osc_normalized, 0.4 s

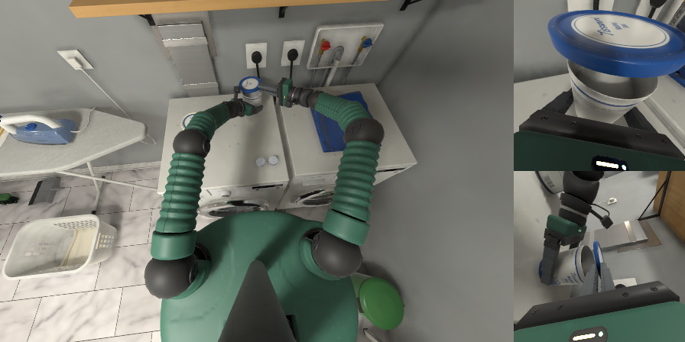R 767 -100 163, 57 80 -17, 10 14 98, 8. L 803 -57 30, 67 -48 -57, -58 -82 0, 95. Base. Camera 96 -8 736, 40 -4 -92, -10 -99 0

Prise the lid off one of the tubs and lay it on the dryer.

[-0.010, -0.004, 0.016, 0.000, 0.000, 0.000, 1.00, -0.003, -0.001, 0.000, -0.001, -0.006, -0.001, -0.96, 0.000, 0.000, 0.000]
